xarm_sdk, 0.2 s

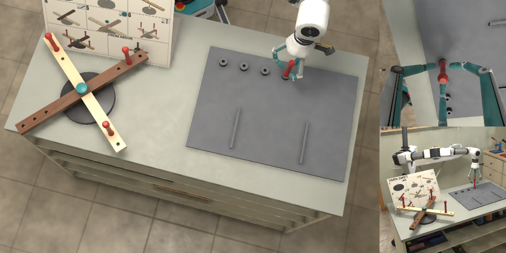R 741 13 80, 0 0 -100, 20 -98 0, 37, tips 0 -25 199, 21 12 199, -22 13 199. Base. Camera 1131 -543 1422, -26 13 -96, 47 88 -1
arm.set_servo_cartesian([741.0, 12.6, 79.6, 179.9, 0.0, 11.4])
arm.set_gripper_position(181)
arm.move_thumb(0.0, -25.1, 199.4)
arm.move_index(21.3, 12.3, 199.4)
arm.move_middle(-21.8, 12.7, 199.3)
base.move(0.0, 0.0, 0.0)

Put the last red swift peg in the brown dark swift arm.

arm.set_servo_cartesian([741.1, 12.6, 79.8, 179.9, 0.0, 11.4])
arm.set_gripper_position(98)
arm.move_thumb(0.0, -14.9, 199.3)
arm.move_index(12.6, 7.2, 199.4)
arm.move_middle(-13.2, 7.7, 199.3)
base.move(-0.1, 0.0, 0.0)
